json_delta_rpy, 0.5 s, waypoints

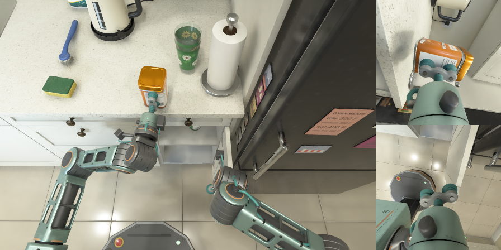R 340 -302 363, 15 6 -99, 39 -92 0, 40. L 566 -96 557, 99 -12 -1, 1 0 100, 0. Camera 164 -201 1178, 45 0 -89, 0 -100 0

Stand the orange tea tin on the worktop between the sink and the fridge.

{"right": {"position": {"x": 0.1, "y": 0.1, "z": 0.1}, "rotation": {"roll": 0.0, "pitch": 0.1, "yaw": 0.0}}, "left": {"position": {"x": 83.8, "y": 16.8, "z": -31.1}, "rotation": {"roll": -0.1, "pitch": -0.3, "yaw": 13.5}}}
